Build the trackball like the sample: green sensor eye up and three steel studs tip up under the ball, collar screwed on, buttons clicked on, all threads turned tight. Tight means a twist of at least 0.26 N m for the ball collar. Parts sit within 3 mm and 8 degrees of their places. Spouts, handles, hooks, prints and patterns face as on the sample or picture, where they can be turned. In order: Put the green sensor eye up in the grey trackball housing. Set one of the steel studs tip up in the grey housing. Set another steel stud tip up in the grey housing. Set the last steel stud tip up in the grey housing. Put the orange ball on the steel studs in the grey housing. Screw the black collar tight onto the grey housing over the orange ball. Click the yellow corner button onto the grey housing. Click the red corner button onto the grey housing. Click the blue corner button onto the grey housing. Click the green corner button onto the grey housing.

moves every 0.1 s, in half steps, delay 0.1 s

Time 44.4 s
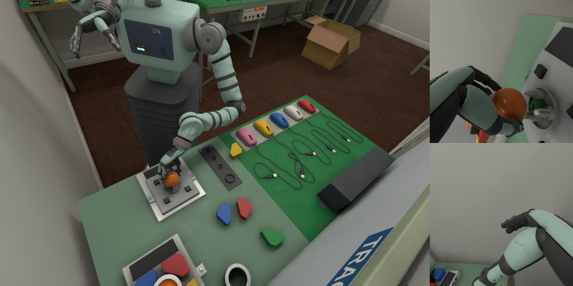C552 R435569379536553423409500458081t513490603i518589604m503590605e374520432 L480662337513586450580521556034t513492604i513430605m505462552e542647422

L501510503
hold
L499500502
hold
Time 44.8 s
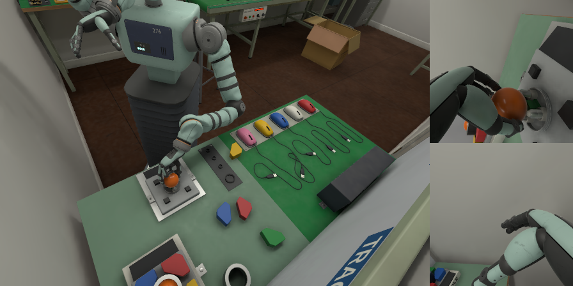C552 R435569379536553423409499458081t513490603i518589604m503590605e374520432 L480663337512586450580521556034t513492604i513430605m505462552e542648422

hold
Lt500492500i501508500
Lt500497500i500503500
Lt500501500i500499500
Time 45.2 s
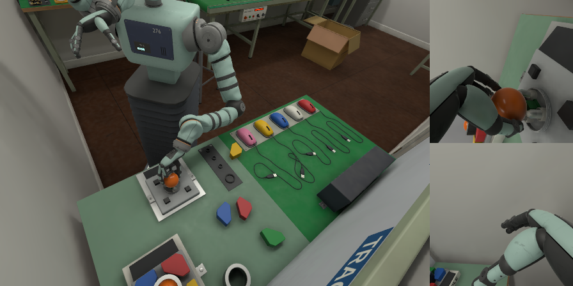C552 R435569379536553423409499458081t513490603i518589604m503590605e374520432 L480663337512586450580521556034t513493604i513429605m505462552e542648423

L500498500500498500500t500501500i500499500
Lt500502500i500498500
L499494502t500502500i500498500
L499480502t500506500i500495500m500500502
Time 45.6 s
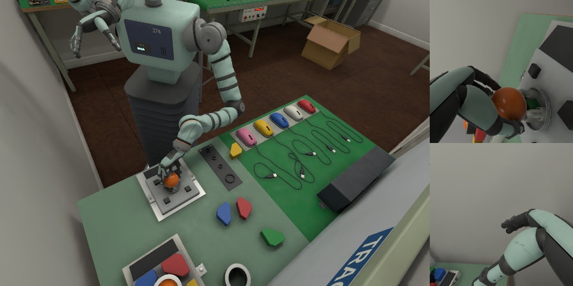C552 R435569379536553423409500458081t513490603i518589604m503590605e374520432 L480663337513586450580521557038t513495604i513427605m505462552e542648423

L499462502t500510500i500490500m500501505
L500448500t500512499i500488499e497492481
L508444497502496501500i500491499m500500505
L532456478510488502500m500500505
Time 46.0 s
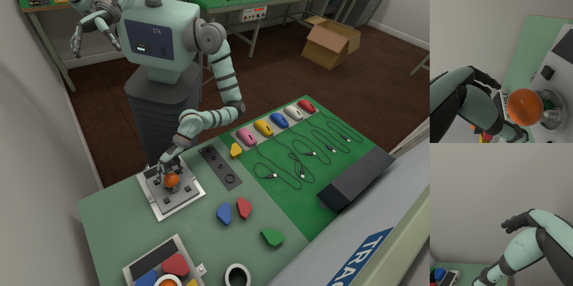C552 R435569379536553423409499458081t513490603i518589604m503590605e374520432 L481654336513586451579521558055t513506604i512414605m505463557e542646419

L558474458516478504500t500502500
L571484451519474506500m500500503
L574486450519472507500
L571486451516472509500
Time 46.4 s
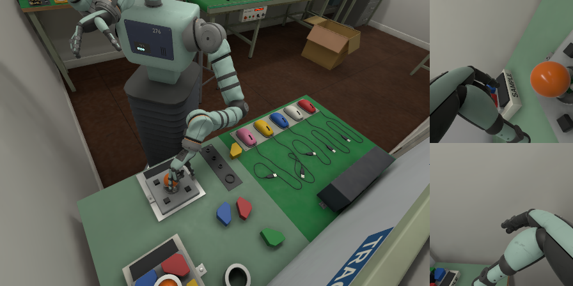C552 R435569379536553423409499458081t513490603i518589604m503590605e374520432 L496650326517593466566515573058t513509604i512413604m505463562e544640412

L565488455516474509500
L550488466512480507500
L532492478507488505500
L516494491502494501500
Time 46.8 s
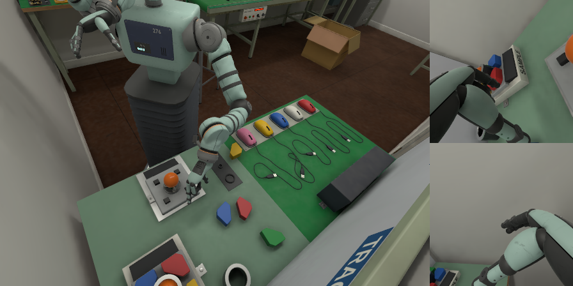C552 R435569379536553423409499458081t513490603i518589604m503590605e374520432 L507649318515596478554511584058t513508604i512413604m505463562e545635407

hold
hold
L499496504500500500500
hold
hold
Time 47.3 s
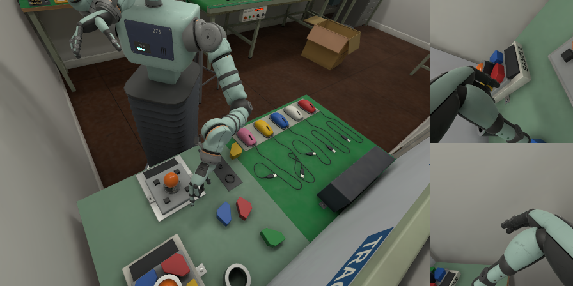C552 R435569379536553423409499458081t513490603i518589604m503590605e374520432 L508649318515596478553511584058t513508604i512413604m505463562e545635407

L497496501 B501501500
B505507496
B513518490
B522530484
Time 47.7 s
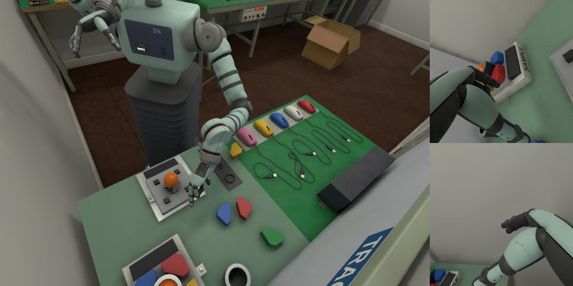C552 R434568378535552422409500459081t513490603i518589604m503590605e377520430 L507648315516596477554511583058t513508604i512413604m505463562e547635402

B529538480
B533542477
B533543477
B529538480
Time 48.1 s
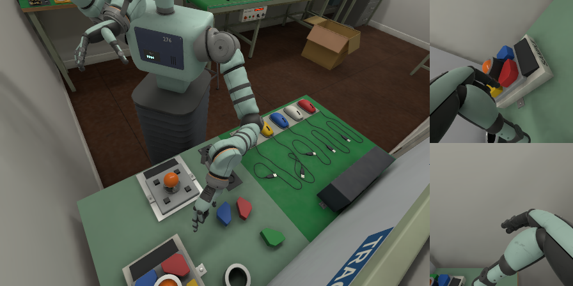C552 R446569359529553420406499465081t513490603i518589604m503590605e388520418 L514650293513596477560510580058t513508604i512413604m505463562e557635379

B522529484
L489486517 B513517490
hold
hold
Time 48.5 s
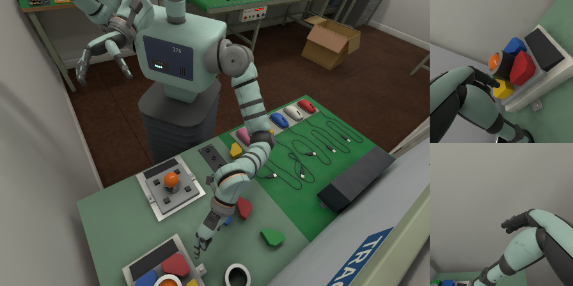C552 R448569351527553419405499468081t513490603i518589604m503590605e393520413 L514649283513596477562510578058t513508604i512413604m505463562e561635368

hold
hold
hold
hold
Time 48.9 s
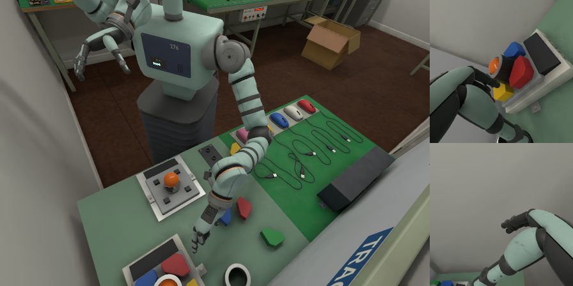C552 R447569353527553419405500468081t513490603i518589604m503590605e394520412 L513649284513596476562511578058t513508604i512413604m505463562e561635368

hold
hold
hold
hold
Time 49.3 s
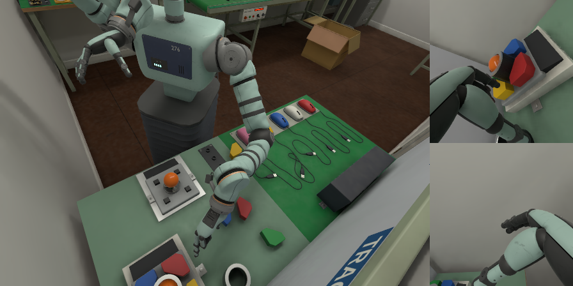C552 R448569352527553419405499468081t513490603i518589604m503590605e394520412 L514649284513596477562511578058t513508604i512413604m505463562e561635368

hold
Li501500500m500500507
Lt500501500i503499500m499495523
Lt500502500i505498500m498473539
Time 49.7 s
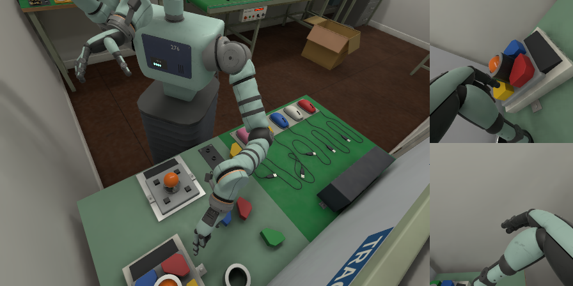C552 R448569352527553419405499468081t513490603i518589604m503590605e394520412 L514649284513596477562510578058t513509604i514413604m505463571e561635368

Lm498452534
Lm500459520
Lt500501500m501474504
Lm500487499
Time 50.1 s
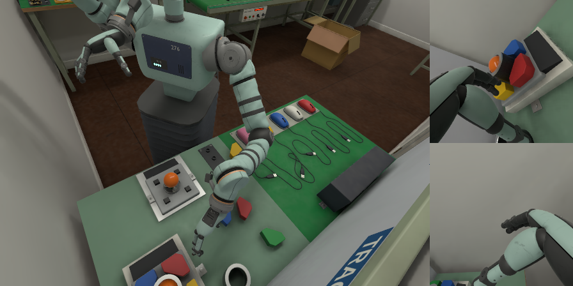C552 R448569352527553419405499468081t513490603i518589604m503590605e394520412 L514649284513596477562511578080t513510603i518411604m504418606e561635368

hold
hold
L507488494502496501500
L519484484505490504500
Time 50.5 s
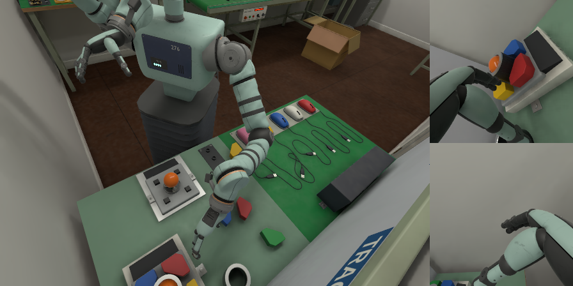C552 R448569352527553419405499468081t513490603i518589604m503590605e394520412 L515648283513597477561510579080t513511603i518411604m503411605e561634367

L537498467510482506500
L554518451513476510500
L561526445514472512500
L563526444514470512500
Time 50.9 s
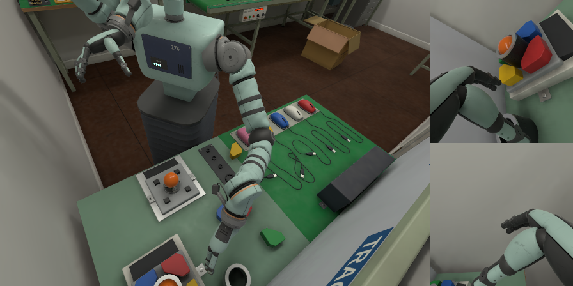C552 R448569352527553419405499468081t513490603i518589604m503590605e394520412 L525652273509599489546506588080t513511603i518411604m503411605e559630363

L563526445514470512500
L556526451513472512500
L539526466507480509500
L519524484
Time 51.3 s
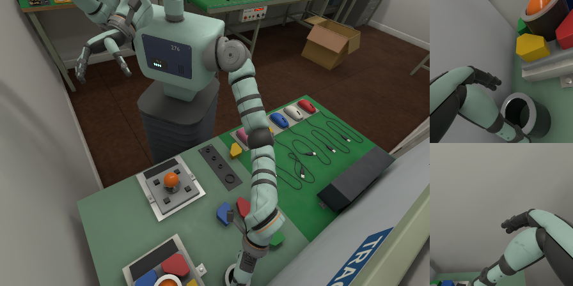C552 R448569352527553419405499468081t513490603i518589604m503590605e394520412 L537658263500600500528500596080t513511603i518411604m503411605e555624356

L506514496500496500500
hold
hold
L499508504498500499500t500497501i500502501m500503501
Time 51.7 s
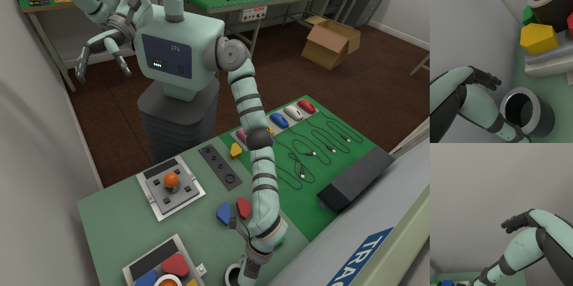C552 R448569352527553419405499468081t513490603i518589604m503590605e394520412 L538661262500600500527500596080t513511603i518411604m503411605e555624356

L498520506t500496501m500502501
L498524506t500498500m500502500
L499524504t500499500
L499522502498498499500
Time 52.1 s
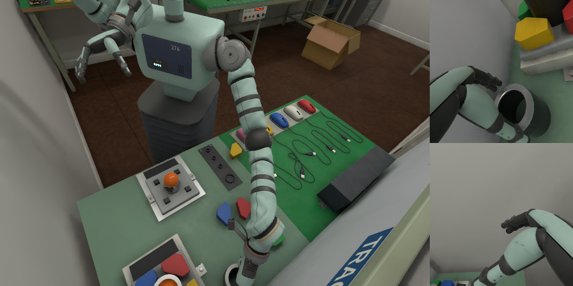C552 R448569352527553419405499468081t513490603i518589604m503590605e394520412 L538667262500600500527500596080t513507604i518413605m503413605e554626357

L499516502498496499500
L499508504500496500500
hold
hold
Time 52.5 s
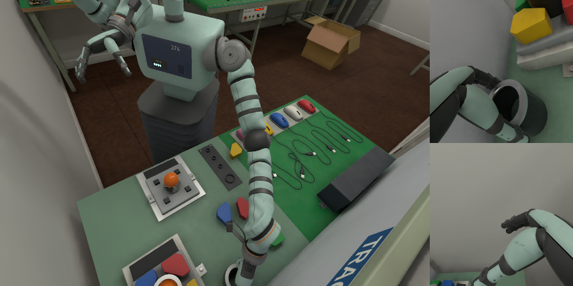C552 R448569352527553419405499468081t513490603i518589604m503590605e394520412 L538669262500600499524500597080t513508604i518413605m503413605e553626357

hold
L499496504500502500500t500493500i500505500m500505500
L499496504500504500500
L499494502500504500500t500493500i500505500m500505500
Lt500493500i500505500m500505500
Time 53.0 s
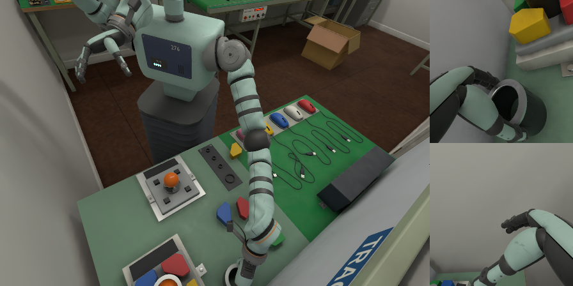C552 R448569352527553419405499468081t513490603i518589604m503590605e394520412 L538669262500600500526500596071t513501604i518418605m503418605e553626357

Lt500499500i500501500m500505500
L499496504t500496500i500502500m500501500
Lt500491501i500505501m500502500
Lt499485500i500509501m500503500
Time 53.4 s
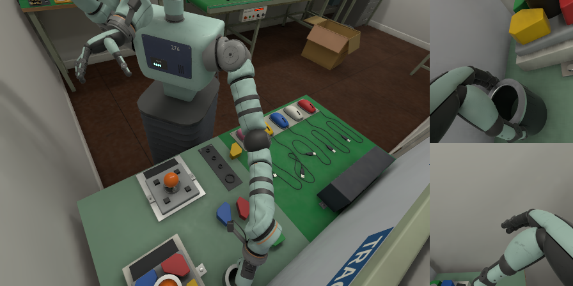C552 R448569352527553419405499468081t513490603i518589604m503590605e394520412 L538669262500600500527500596069t513500604i518419605m503419605e553626357

L499492504t500484500i500510501m500505500
L499480504t500484500i500511501m500506500
L497464503
L492442510
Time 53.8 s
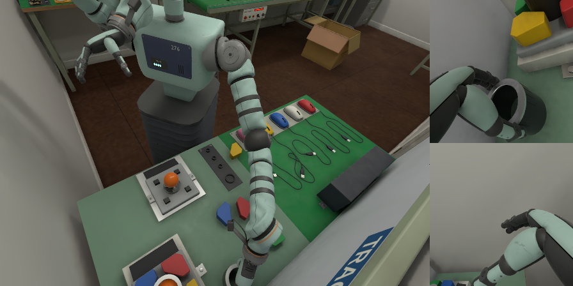C552 R448569352527553419405499468081t513490603i518589604m503590605e394520412 L538666262500600500527500596067t513499604i518419605m503419605e554625357

L484428524
L466438547
L447454569
L437466582
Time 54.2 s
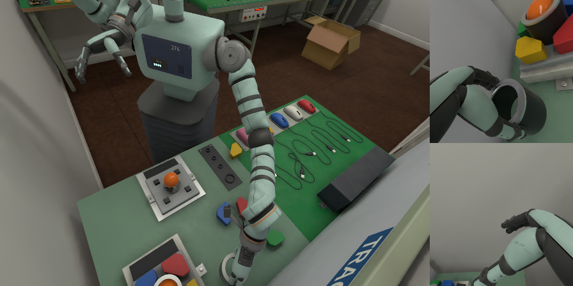C552 R448569352527553419405499468081t513490603i518589604m503590605e394520412 L531654271501600499526501596067t513499604i518419605m503419605e558629361

L434472585
L434476585
L434476584
L434476585e486528520
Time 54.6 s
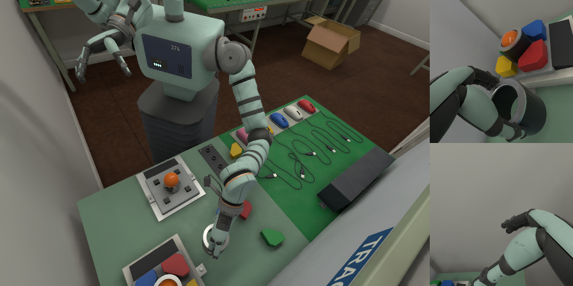C552 R448569352527553419405499468081t513490603i518589604m503590605e394520412 L517648289501600499526501596067t513499604i518419605m503419605e559636368

L434476585e480528518
L434476585
L434474585
L434474585t502484500i499511501m501506500
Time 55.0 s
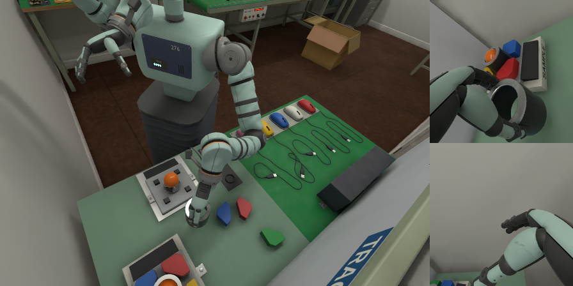C552 R448569352527553419405499468081t513490603i518589604m503590605e394520412 L503643308500600499526501596067t513499604i518419605m503419605e555641371

L434476585
L434476585
L434474584
L436478580500502500500e467494480
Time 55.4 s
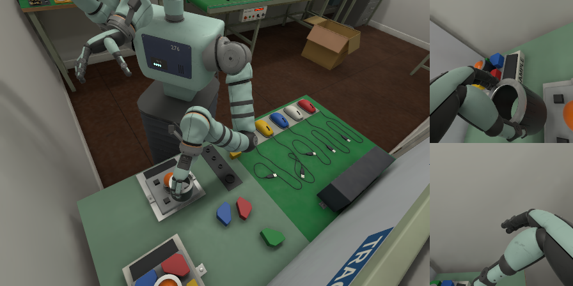C552 R448569352527553419405499468081t513490603i518589604m503590605e394520412 L489639326500600499526501596067t514499604i518419605m503419605e546644371

L441486571e496468462
L464506548e514470471
L484520524e519486490
L496516509e513496499
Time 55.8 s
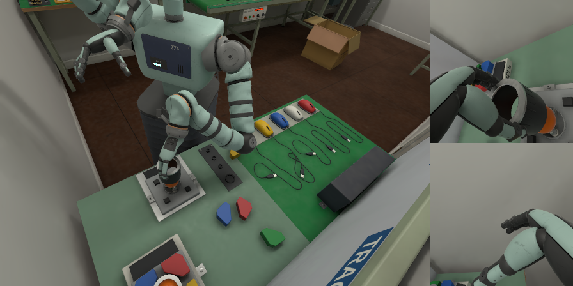C552 R447569352527553419405500468081t513490603i518589604m503590605e394520412 L481640336501600498527502596067t514499604i518419605m503419605e547639366

hold
L499498504502500501500
hold
hold
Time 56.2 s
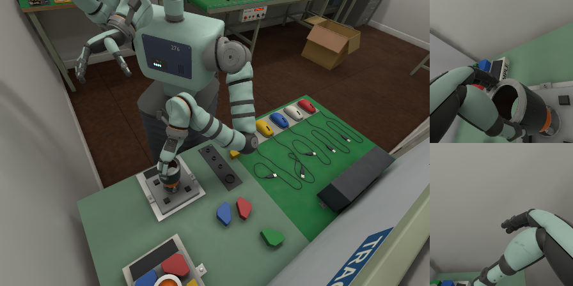C552 R448569352527553419405499468081t513490603i518589604m503590605e394520412 L481641336500600499527501596067t514499604i518419605m503419605e547639366

L500508504502500501500t500484500
L503524503
L501542503
L501554503
